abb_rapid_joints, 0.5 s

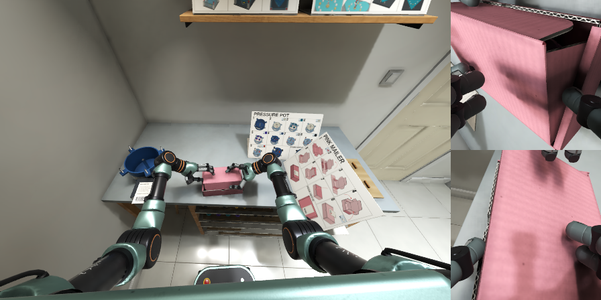R joints 22 0 66 52 -86 -13, 538 -49 896, 4 79 -61, 98 9 18, 72, tips 0 -43 142, 12 41 144, -12 51 143. L joints 22 -1 72 42 -87 -81, 557 72 905, 11 -68 -73, -10 72 -69, 66, tips 0 40 143, 12 -43 145, -12 -43 145. Torso joints 821. Base. Head -3 48. Camera 126 -4 1581, 67 -3 -74, -5 -100 0
T_ROB_R: MoveAbsJ [21.7,-0.5,65.7,51.7,-86.0,-12.9], vmax, fine, tool0;
T_ROB_R: g_MoveTo 72.3;
T_ROB_R: Set_thumb [0.0,-43.1,142.3];
T_ROB_R: Set_index [11.5,41.5,143.7];
T_ROB_R: Set_middle [-11.5,51.2,143.3];
T_ROB_L: MoveAbsJ [21.9,-0.9,71.8,42.0,-86.5,-81.3], vmax, fine, tool0;
T_ROB_L: g_MoveTo 66.1;
T_ROB_L: Set_thumb [0.0,40.4,143.2];
T_ROB_L: Set_index [11.5,-42.9,145.0];
T_ROB_L: Set_middle [-11.5,-42.8,145.0];
Set_torso [820.9];
Set_base [0.0,0.0,0.0];
Set_head [-2.9,48.0];

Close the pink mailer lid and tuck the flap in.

T_ROB_R: MoveAbsJ [13.9,-0.5,72.8,51.2,-86.3,-12.9], vmax, fine, tool0;
T_ROB_R: g_MoveTo 61.8;
T_ROB_R: Set_thumb [0.0,-41.8,142.7];
T_ROB_R: Set_index [11.5,41.4,143.8];
T_ROB_R: Set_middle [-11.5,31.6,142.7];
T_ROB_L: MoveAbsJ [22.0,-0.6,68.8,43.0,-85.2,-82.7], vmax, fine, tool0;
T_ROB_L: g_MoveTo 95.9;
T_ROB_L: Set_thumb [0.0,70.5,141.6];
T_ROB_L: Set_index [11.5,-43.3,144.4];
T_ROB_L: Set_middle [-11.5,-42.6,144.8];
Set_torso [819.6];
